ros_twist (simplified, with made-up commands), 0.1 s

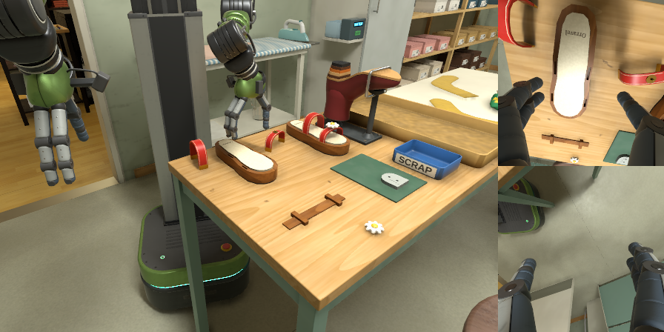R 661 -164 212, 0 0 -100, 100 0 0, 126, tips 0 -75 146, 12 74 147, -12 74 147. L 385 194 103, 7 -4 -100, -47 88 -7, 105, tips 0 62 146, 12 -61 146, -12 -60 147. Base. Camera 1189 25 455, -85 17 -50, 21 98 -1

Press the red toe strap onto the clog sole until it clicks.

right_twist: {linear: {x: 0.000, y: 0.000, z: 0.000}, angular: {x: 0.00, y: 0.00, z: 0.00}}
right_gripper: {position: 0.126}
right_thumb: {thumb_x: 0.000, thumb_y: 0.000, thumb_z: 0.000}
right_index: {index_x: 0.000, index_y: 0.000, index_z: 0.000}
right_middle: {middle_x: 0.000, middle_y: 0.000, middle_z: 0.000}
left_twist: {linear: {x: -0.065, y: 0.086, z: -0.006}, angular: {x: 0.03, y: 0.07, z: 0.24}}
left_gripper: {position: 0.106}
left_thumb: {thumb_x: 0.000, thumb_y: 0.000, thumb_z: 0.000}
left_index: {index_x: 0.000, index_y: 0.000, index_z: 0.000}
left_middle: {middle_x: 0.000, middle_y: 0.000, middle_z: 0.000}
cmd_vel: {linear: {x: 0.000, y: 0.000}, angular: {z: 0.00}}
